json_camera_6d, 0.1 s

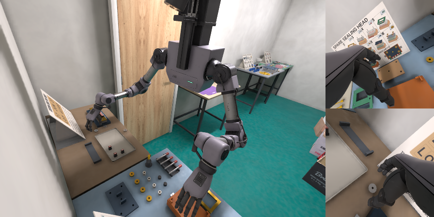R -503 135 1154, -8 86 51, -51 40 -76, 75, tips 15 2 124, 25 92 126, 5 92 125, -11 40 66, -27 38 59. L 100 345 605, -8 86 51, 69 -32 65, 96, tips 15 12 123, 26 -105 124, 5 -106 125, -16 -106 122, -40 -102 103. Base. Camera 795, 8 -86 -51
{"right": {"position": [-0.503, 0.135, 1.154], "rotation": [0.859, 0.316, -0.404, -0.507, 0.404, -0.761], "gripper": 0.075, "thumb": [0.015, 0.002, 0.124], "index": [0.025, 0.092, 0.126], "middle": [0.005, 0.092, 0.125], "ring": [-0.011, 0.040, 0.066], "little": [-0.027, 0.038, 0.059]}, "left": {"position": [0.100, 0.345, 0.605], "rotation": [-0.723, -0.400, 0.563, 0.686, -0.323, 0.652], "gripper": 0.096, "thumb": [0.015, 0.012, 0.123], "index": [0.026, -0.105, 0.124], "middle": [0.005, -0.106, 0.125], "ring": [-0.016, -0.106, 0.122], "little": [-0.040, -0.102, 0.103]}, "base": [0.000, 0.000, 0.000]}

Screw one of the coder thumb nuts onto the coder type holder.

{"right": {"position": [-0.505, 0.148, 1.163], "rotation": [0.859, 0.317, -0.403, -0.507, 0.404, -0.762], "gripper": 0.075, "thumb": [0.015, 0.002, 0.124], "index": [0.025, 0.092, 0.126], "middle": [0.005, 0.092, 0.125], "ring": [-0.011, 0.040, 0.066], "little": [-0.027, 0.038, 0.059]}, "left": {"position": [0.100, 0.345, 0.606], "rotation": [-0.723, -0.402, 0.562, 0.686, -0.322, 0.652], "gripper": 0.096, "thumb": [0.015, 0.012, 0.123], "index": [0.026, -0.105, 0.124], "middle": [0.005, -0.106, 0.125], "ring": [-0.016, -0.106, 0.122], "little": [-0.040, -0.102, 0.103]}, "base": [0.000, 0.000, 0.000]}
